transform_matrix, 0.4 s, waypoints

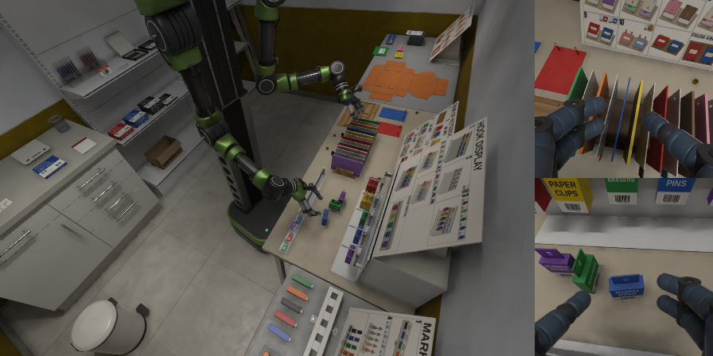R 539 -118 115, 65 27 -71, 37 -93 0, 63, tips 0 -41 145, 12 40 147, -12 39 147. L 430 399 215, 60 22 -77, 34 -94 0, 36, tips 0 27 145, 12 -26 147, -12 -26 147. Base. Camera 825 -608 996, -49 41 -77, 74 66 -12
right matrix: 0.660 0.374 0.651 0.539 0.263 -0.927 0.267 -0.118 0.704 -0.005 -0.710 0.115; gripper: 0.063; thumb: 0.000 -0.041 0.145; index: 0.012 0.040 0.147; middle: -0.012 0.039 0.147
left matrix: 0.722 0.337 0.605 0.430 0.257 -0.941 0.218 0.399 0.643 -0.002 -0.766 0.215; gripper: 0.036; thumb: 0.000 0.027 0.145; index: 0.012 -0.026 0.147; middle: -0.012 -0.026 0.147
base: 0.000 0.000 0.000

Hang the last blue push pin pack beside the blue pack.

right matrix: 0.655 0.372 0.658 0.571 0.260 -0.928 0.266 -0.108 0.710 -0.003 -0.704 0.051; gripper: 0.064; index: 0.012 0.041 0.147; middle: -0.012 0.040 0.147
